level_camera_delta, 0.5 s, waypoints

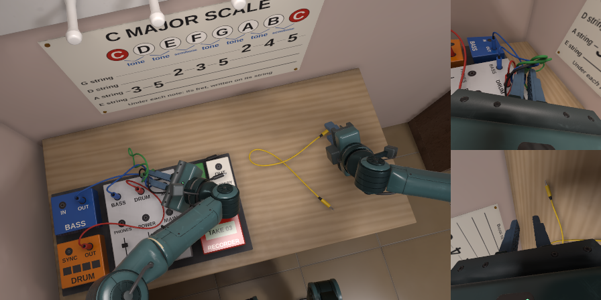R 253 907 303, -17 71 68, 29 70 -66, 26. L -194 896 187, -88 34 33, 35 -1 94, 8. Base. Camera 1039, -1 96 27, 100 1 0

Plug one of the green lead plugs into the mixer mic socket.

R500500500 L488488503512500532492
